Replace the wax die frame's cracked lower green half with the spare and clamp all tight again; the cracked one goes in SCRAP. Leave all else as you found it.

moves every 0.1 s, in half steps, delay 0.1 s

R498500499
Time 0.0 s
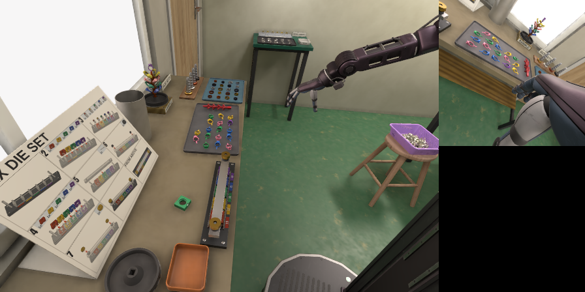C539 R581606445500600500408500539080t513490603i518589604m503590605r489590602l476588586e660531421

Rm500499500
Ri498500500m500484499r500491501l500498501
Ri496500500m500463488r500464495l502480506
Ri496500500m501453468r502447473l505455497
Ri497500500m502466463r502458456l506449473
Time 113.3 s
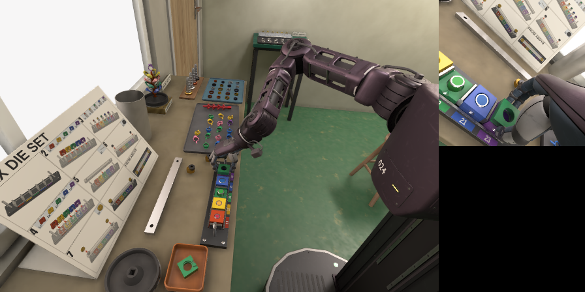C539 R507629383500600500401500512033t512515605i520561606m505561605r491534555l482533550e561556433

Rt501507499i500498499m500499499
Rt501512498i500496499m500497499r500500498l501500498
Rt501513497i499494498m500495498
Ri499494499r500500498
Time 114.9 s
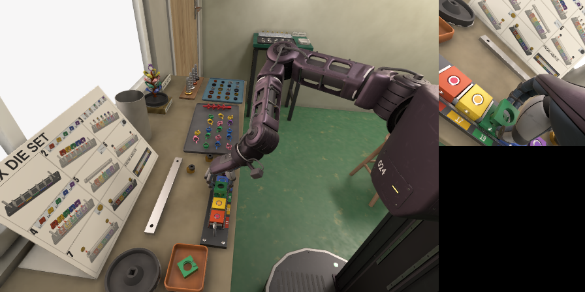C539 R505629361500600500401501512031t513516605i519560605m505560605r492535548l482534544e546556418

hold
R501498498i500494499r500501499l500501499
hold
hold
R501500498500498500500
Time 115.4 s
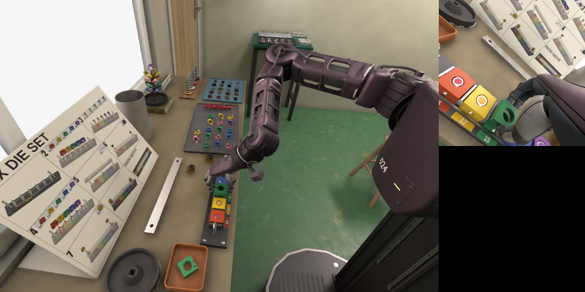C539 R505629361500600499401500511031t513516605i520560605m505560605r492536547l482535543e546556418

R503504499500496500500
R503508499
R503510499
R501510498
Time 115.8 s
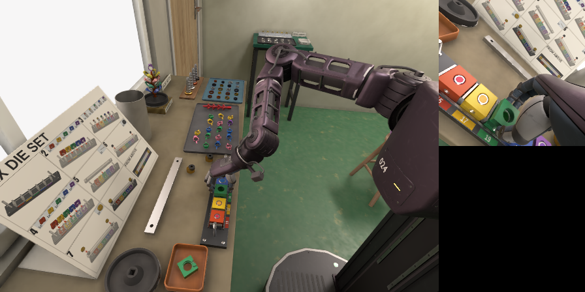C539 R505630361500600499400500510031t513516605i520560605m505560605r492536547l482535543e546557418

R501510498
R501510498
R501510498
hold
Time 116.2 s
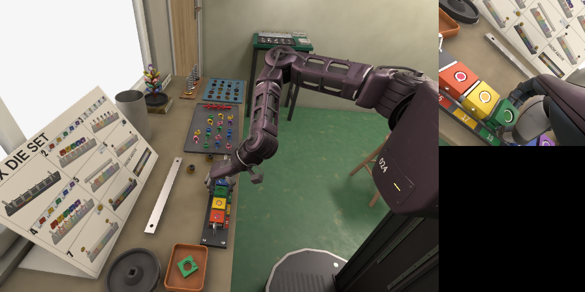C539 R505632361500600499400501510031t513516605i520560605m505560605r492536547l482535543e546559418

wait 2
Rt500507499i500497500m500497499
Rt499500500i500499500m500499500
Rt500498500i500502500m500502500
Rt500496500i500504500m500504500
